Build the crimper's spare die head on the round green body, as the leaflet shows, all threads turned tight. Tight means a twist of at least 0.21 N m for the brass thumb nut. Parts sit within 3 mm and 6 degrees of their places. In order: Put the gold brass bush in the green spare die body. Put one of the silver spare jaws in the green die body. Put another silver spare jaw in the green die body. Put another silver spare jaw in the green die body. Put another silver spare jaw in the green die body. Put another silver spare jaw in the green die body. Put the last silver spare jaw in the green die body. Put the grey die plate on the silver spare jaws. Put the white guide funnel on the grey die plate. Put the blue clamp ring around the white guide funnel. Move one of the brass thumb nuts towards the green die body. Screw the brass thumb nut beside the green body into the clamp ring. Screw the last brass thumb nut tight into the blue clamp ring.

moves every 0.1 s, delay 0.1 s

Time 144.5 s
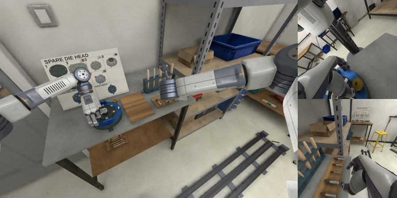C544 R533605365483582555596500529028t515517624i515577625m506544574r490540566l479539559e587535306 L429621335499600500455500589058t513495624i524422625m506421625r490460566l479461559e382569290 E500543

L488500480t499491500
L478500493t502493500
L477501507t504496500
L482501516t505500500
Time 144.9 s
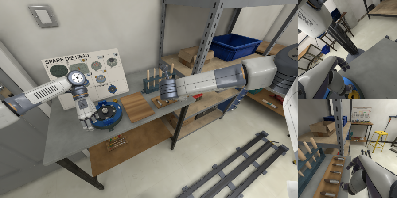C543 R533605365483582555596500530028t515517624i515577625m506544574r490540566l479539559e588535306 L424621330500600500455500589044t509480624i524422625m506421625r490460566l479461559e378569285 E500543

L491501520t505506500
L503501521t503512501
L515501518t498515501e514497516
L522501514t493516501
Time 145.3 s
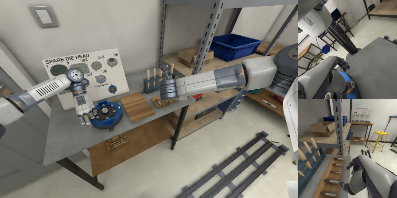C543 R533604366483582555596500530028t515517624i515577625m506544574r490540566l479539559e588535307 L422621336500600499454500589039t524476623i524422625m506421625r490460566l479461559e380569288 E500543

L525501505t487514501
L524501494501501499500t483508501
L515500481t485495500
L502499473t491490500
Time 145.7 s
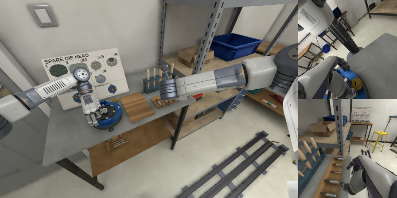C544 R533605365483582555596500529028t515517624i515577625m506544574r490540566l479539559e587535305 L429621335499600500454500589061t514498624i524422625m506421625r490460566l479461559e382568290 E500543

L488499479t496489500
L478501492t501491500
L477501507t504494500
L481501517t506499501
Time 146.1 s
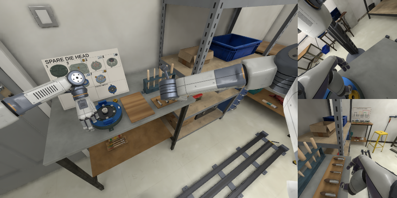C543 R533604365483582555596500530028t515517624i515577625m506544574r490540566l479539559e588535306 L424621330500600501455499589044t506481623i524422625m506421625r490460566l479461559e377569285 E500543

L492501521t507505501
L503501521t505513502
L507502522t501520503
L502502525t494523503
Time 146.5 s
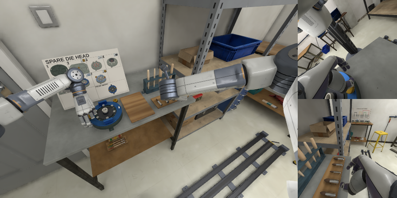C543 R533604366483582555596500530028t515517624i515577625m506544574r490540566l479539559e588535307 L421621336499600500454500589033t524470622i524422625m506421625r490460566l479461559e380569288 E500543

L499502523t490524502
Lt489515499
Lt497499499
L499499499t499492500
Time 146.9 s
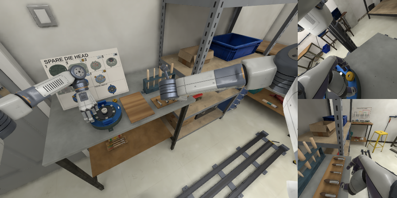C544 R533605365483582555596500529028t515517624i515577625m506544574r490540566l479539559e587535305 L421621342500600500454500589058t515494624i524422625m506421625r490460566l479461559e384569291 E500543

hold
hold
L505500493e495496496
L510500485t500499500
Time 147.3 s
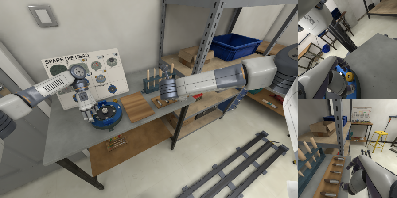C544 R533605365483582555596500530028t515517624i515577625m506544574r490540566l479539559e588535306 L421621342500600500454500589049t515486624i524422625m506421625r490460566l479461559e384569292 E500543

L515499488
L518500495
L519501493t500492500
L515501484t500490499
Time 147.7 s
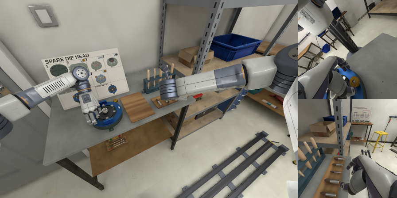C544 R533605365483582555596500530028t515517624i515577625m506544574r490540566l479539559e588535306 L427621338500600501454499589055t515492625i524422625m506421625r490460566l479461559e383568291 E500543

L504500476t501490499
L493499475
L482500485t502496500
L478500499t501501501
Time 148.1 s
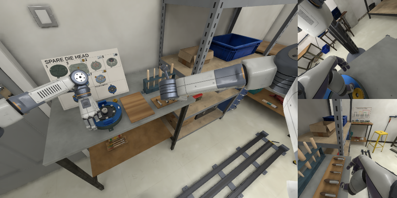C543 R533605365483582555596500530028t515517624i515577625m506544574r490540566l479539559e588535306 L427621330499600501454499589045t515481624i524422625m506421625r490460566l479461559e379569287 E500543

L480500512t500503501
L487500518t500504500
L499500520t499508500
L510501518t496510500e513498515
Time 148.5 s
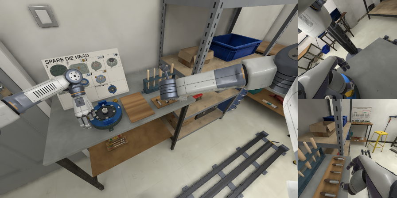C543 R533604365483582555596500530028t515517624i515577625m506544574r490540566l479539559e587535306 L420621334500600500454500589041t519478624i524422625m506421625r490460566l479461559e378569286 E500543

L520501514t494509500
L524500509t489507500
L524500497t489500500
L518499485t489493500
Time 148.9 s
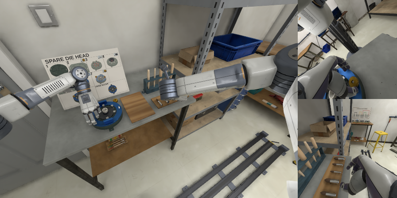C544 R533605365483582555596500529028t515517624i515577625m506544574r490540566l479539559e588535306 L427621338500600500454500589058t517495624i524422625m506421625r490460566l479461559e383568290 E500543

L505499476t495492500
L493500476t498493500
L483501486t503496500
L478501499t505498500
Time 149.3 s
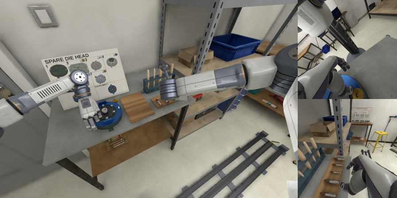C543 R533604365483582555596500530028t515517624i515577625m506544574r490540566l479539559e588535306 L427621330500600501454499589049t510485624i524422625m506421625r490460566l479461559e379569287 E500543

L480500512t505501500
L485500519t505504501
L498501521t503509501e512497515
L510501519t499512502
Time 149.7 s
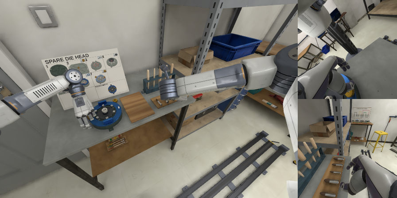C543 R533604366483582555596500530028t515517624i515577625m506544574r490540566l479539559e587535306 L420621334500600500454500589040t519477623i524422625m506421625r490460566l479461559e378569286 E500543

L520501514t495511501
L523501508t492507500
L522500497
L516499485t491494500
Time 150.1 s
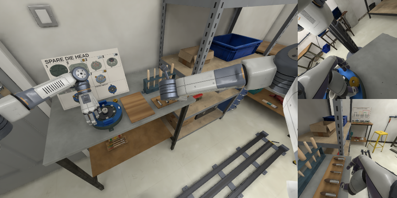C544 R533605365483582555596500529028t515517624i515577625m506544574r490540566l479539559e588535306 L427622338500600500454500589058t517495624i524422625m506421625r490460566l479461559e383569290 E500543

L504499476t496492500
L494500475t499492500
L483500486t502494500
L477500500t503496500
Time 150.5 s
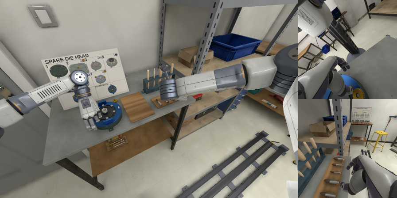C543 R533605365483582555596500530028t515517624i515577625m506544574r490540566l479539559e588535306 L427621330499600501454499589049t511486624i524422625m506421625r490460566l479461559e379569287 E500543

L480500512t503499500
L486501519t503503500
L498501521t503509501e511498513
L507501521t499514501e514496517
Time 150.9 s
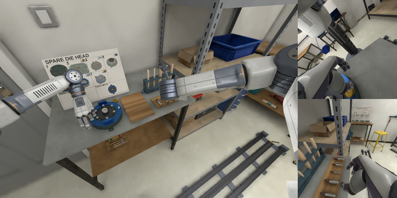C543 R533604366483582555596500530028t515517624i515577625m506544574r490540566l479539559e587535307 L420621334500600500454500589038t518475623i524422625m506421625r490460566l479461559e378569286 E500543

L507501521t495514501e515499517
L501500522t491513501e514500515
L498500515t490506500
Lt497498500
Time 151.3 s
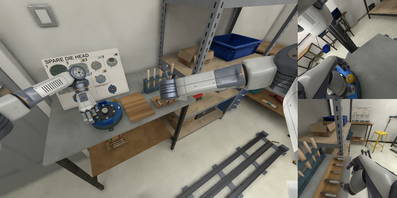C544 R533605365483582555596500529028t515517624i515577625m506544574r490540566l479539559e587535306 L421621341500600500454500589053t516490625i524422625m506421625r490460566l479461559e383568291 E500543

Lt500495500
Lt502494500
hold
L503500496
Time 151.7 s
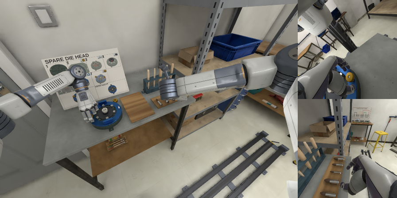C543 R533604365483582555596500530028t515517624i515577625m506544574r490540566l479539559e588535306 L421621342500600500454500589049t515486625i524422625m506421625r490460566l479461559e384568292 E500543

L507500488
L512500486
L517500493
L520500495
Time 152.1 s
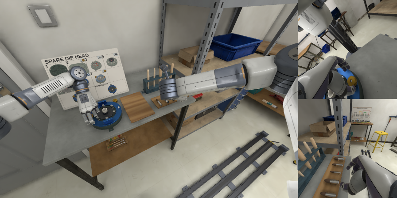C543 R533604365483582555596500530028t515517624i515577625m506544574r490540566l479539559e588535306 L424621338499600501454499589055t516492625i524422625m506421625r490460566l479461559e382568290 E500543

L519500489t498490500
L510500479t500489499
L498499474t501490499
L487500480
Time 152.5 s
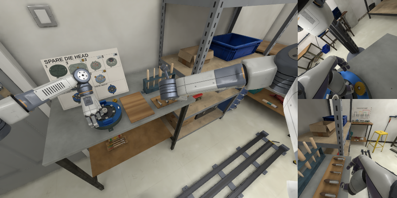C544 R533605365483582555596500530028t515517624i515577625m506544574r490540566l479539559e587535306 L429621333499600500455499589047t514484624i524422625m506421625r490460566l479461559e381569289 E500543

L479500493t501501500e489495488
L478500507t500504501
L483500516
L493500519t500505501
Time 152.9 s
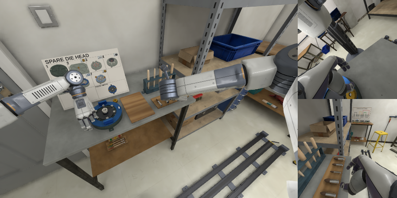C543 R533605365483582555596500530028t515517624i515577625m506544574r490540566l479539559e588535306 L422621331500600500454500589042t516478624i524422625m506421625r490460566l479461559e377568285 E500543

L504500520t498510501
L515501518t495513501
L522501514t490517501
L524501507t488520501
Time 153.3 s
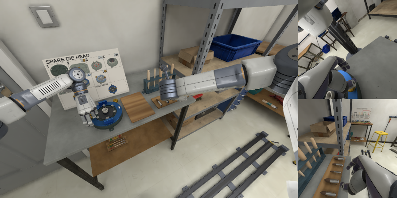C543 R534604366483582555596500530028t515517624i515577625m506544574r490540566l479539559e588535307 L423621337499600499453500589037t530474623i524422625m506421625r490460566l479461559e381569289 E500543

L523501497t482522501
L517501488t477521501
L509501481t471516501
L498501485t468508500e488496487
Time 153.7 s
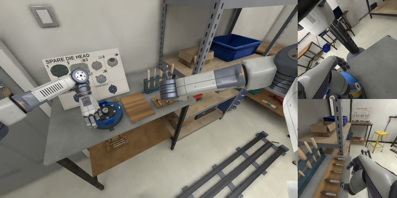C543 R534605365483582555596500530028t515517624i515577625m506544574r490540566l479539559e588535307 L427621333498600500452499588057t537494623i524422625m506421625r490460566l479461559e381570289 E500543

L488500495t469499500
L484500507t473492499
L487500517t474489498
L496501522t478492497
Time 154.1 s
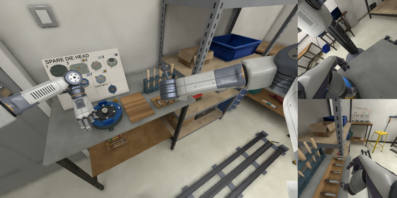C543 R533604366483582555596500530028t515517624i515577625m506544574r490540566l479539559e588535307 L421621331499600500453500588054t515491624i524422625m506421625r490460566l479461559e377568285 E500543

L508501522t481498497
L512501523
L508501527t479511498
L504501526t475516498
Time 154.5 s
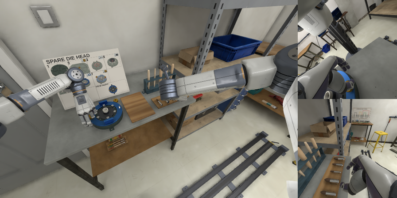C543 R534604366483582555596500530028t515517624i515577625m506544574r490540566l479539559e588535307 L421621338499600499453500588034t520471622i524422625m506421625r490460566l479461559e381569289 E500543

Lt473523499
L506504509t478519497
Lt509503502
Lt517496503
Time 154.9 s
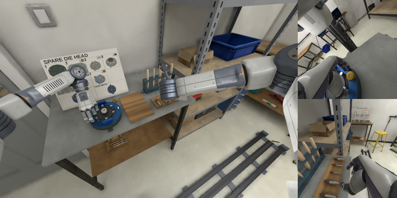C544 R533605365483582555596500529028t515517624i515577625m506544574r490540566l479539559e587535305 L421621342500600500454500589055t494492621i524422625m506421625r490460566l479461559e383569291 E500543

Lt519493503
hold
L501499502500495500500t505495500i500505500m500505500
L501495501500486500500t502495500
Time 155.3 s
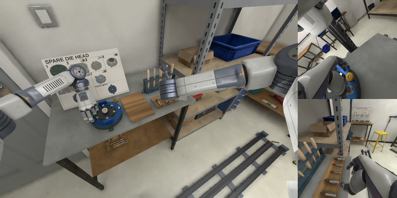C544 R533605365483582555596500530028t515517624i515577625m506544574r490540566l479539559e587535306 L421621342500600500454500589049t514486624i524422625m506421625r490460566l479461559e384569292 E500543

L500493500500471500500i500505500
L499494499500454500500t500496500m500503500e475497473
L499496500500444499500t501500500m500501500e468496461
L499498500500440499500t501495500i499503500m500503500r500500499e467495456
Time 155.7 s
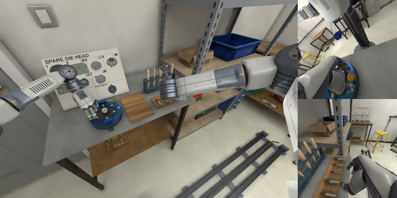C543 R533605365483582555596500530028t515517624i515577625m506544574r490540566l479539559e588535306 L421619342499600500419499559038t515481624i524427625m506427625r490460566l479461559e379568287 E500543

L500500500500439499500t500498500i500501500m500501500r499500500
L500502500501438500500t500495500i500503500m500502500r500500499
L500505499501445499500t499500500i500499500m500499500r500500501
L500508500501459499500
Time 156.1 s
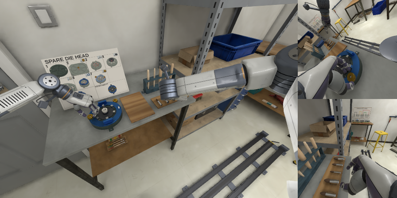C543 R533605365483582555596500530028t515517624i515577625m506544574r490540566l479539559e588535306 L421619343499600500402499480033t515477624i524430625m506429625r490460566l479461559e367566269 E500543

L500509500501475499500t500501500i500499500m500500501
Lm500501500
L500502500500497500500t500496500i500505500m500505500
Lm500506500
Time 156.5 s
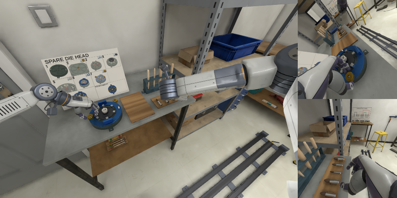C543 R533605365483582555596500530028t515517624i515577625m506544574r490540566l479539559e588535306 L421622343500600500413500451034t515478624i524429625m506429625r490460566l479461559e363565261 E500543

Lt500496500i500505500m500505500
Lt500501500i500505500m500505500
Li500505500m500505500
Li500505500m500505500
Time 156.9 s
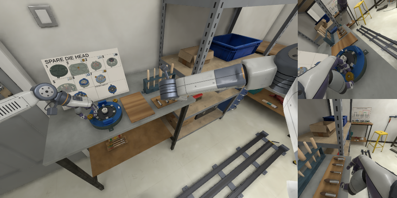C543 R533605365483582555596500530028t515517624i515577625m506544574r490540566l479539559e588535306 L421622343500600500413500451026t515476624i524435626m506435626r490460566l479461559e363565261 E500543

Lt501493499i500503499m500503499r500500499
Lt502481495i499508497m499507496r500500497l500499498
L499501499t503470490i498513495m499513493
Lt503469489i497515495m499514493r500500497l501500497
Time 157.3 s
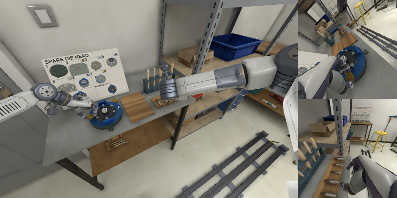C543 R533605365483582555596500530028t515517624i515577625m506544574r490540566l479539559e588535306 L421622343500600500413500451022t515474624i524437625m506437625r490460565l479461558e363565261 E500543

Lt503469489i497516494m500515493r500500497l501500498
Lt503470489r500500497l501499498
Lr500500497l500500498
Lr500500497l500500498
L500500499500511500500
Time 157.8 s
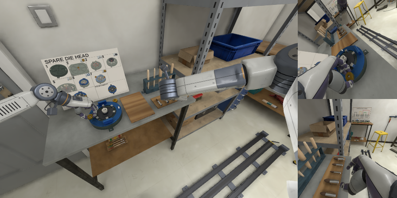C544 R533605365483582555596500530028t515517624i515577625m506544574r490540566l479539559e587535306 L421622342500600500413500451021t515473624i524437625m507437625r490460561l479460555e363565261 E500543

L500500498500531500500r500499497l500499498e508503519
L501500498500541500500
L501500497500529500500
Lt497470489i498518494r500499499l500499498
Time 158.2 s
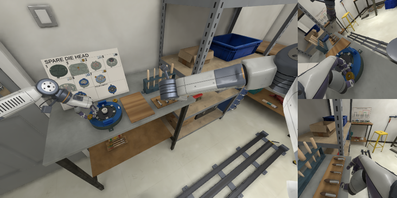C544 R533605365483582555596500529028t515517624i515577625m506544574r490540566l479539559e588535306 L421622342500600501402500481021t520473624i523436625m506438625r490459558l479459553e366566266 E500543

hold
L501500496499501500500t494470489m500513494r500499499
L501500496
L501500496499507500500t493470489r499499499
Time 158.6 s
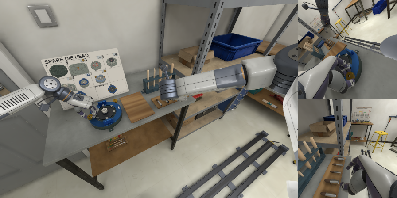C544 R533605365483582555596500530028t515517624i515577625m506544574r490540566l479539559e588535306 L421622343500600501401500490020t521473624i524436625m506439625r490458557l478458551e367567268 E500543

L501500495499513500500
L501500495499513500500t492470489r499499499
hold
Lt491470488m500512494
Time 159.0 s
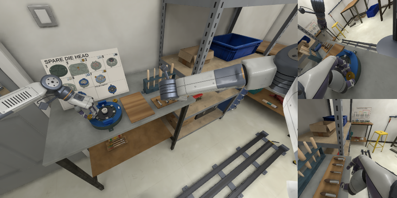C544 R533605365483582555596500530028t515517624i515577625m506544574r490540566l479539559e587535305 L421622342500600501400500500020t521473624i524436626m506439625r490458556l478458551e368568270 E500543

L500500495
Lt490470488i498517494
L500500496499504500500
L500500495499510500500
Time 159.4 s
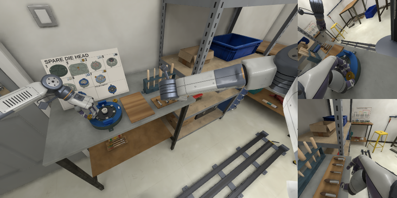C544 R533605365483582555596500530028t515517624i515577625m506544574r490540566l479539559e587535306 L421622342500600501400500502020t520473624i524436625m506439625r489457556l478458551e368568271 E500543

L500500495499514500500t489470488
L500500495499511500500
hold
hold
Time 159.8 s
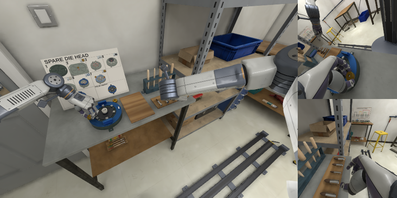C544 R533605365483582555596500529028t515517624i515577625m506544574r490540566l479539559e587535305 L421622342500600501401500513020t520473624i525436626m505439625r489457556l478458551e369568273 E500543

L499500498t488470487
L498500499t495477493i497513496m500509496
L498500500t496492498i499504499m500503499
Lt500501500i500499500m500499500
Lt500504500i501498500m500497500
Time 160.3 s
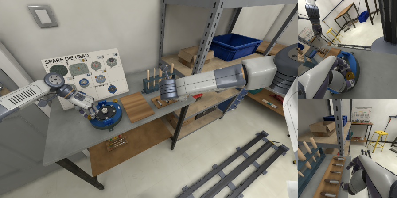C543 R533605365483582555596500530028t515517624i515577625m506544574r490540566l479539559e587535306 L421622343500600500401500514021t520473624i524435626m505438625r489457556l478458551e370569274 E500543

Lt499506500i500496500m500495500
Lt497507500i499494499m501491500r500501504l500501504
Lt496503500m501491500l500501503
Lt496500500i499498499m501494499r500502507l501502506
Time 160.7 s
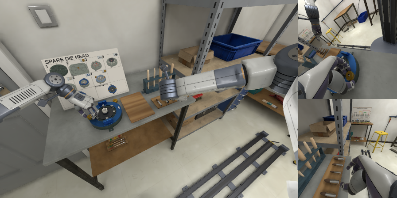C543 R533605365483582555596500530028t515517624i515577625m506544574r490540566l479539559e587535306 L420622343500600500401500515031t519478624i525430626m505433625r490458556l478459551e370569274 E500543

L500499500m501499500r500500504l500500503
L500495500i500501500r500500504l500500503
L500490500500498500500t499500500i500500501r500501503l501501503
L501492499500490500500r500501503l501501503
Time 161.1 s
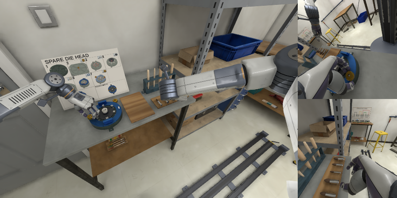C544 R533605365483582555596500530028t515517624i515577625m506544574r490540566l479539559e588535306 L420621343500600500401500515035t516478624i524428625m506428625r490459563l478460556e370569274 E500543

L502497498500480500500
L501501498500468500500e486493475
L500501500500461500500
L500504500501464500500
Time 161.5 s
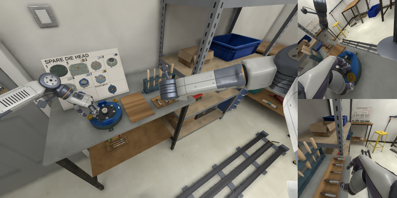C544 R533605365483582555596500530028t515517624i515577625m506544574r490540566l479539559e588535306 L421620342500600499400500491035t515478624i524428626m507428625r490460566l479461559e367567269 E500543

L501508500501471500500i500501499
L500508500501483500500t500499500m500501500
Lt500496500i500506500m500505500
Li500504500
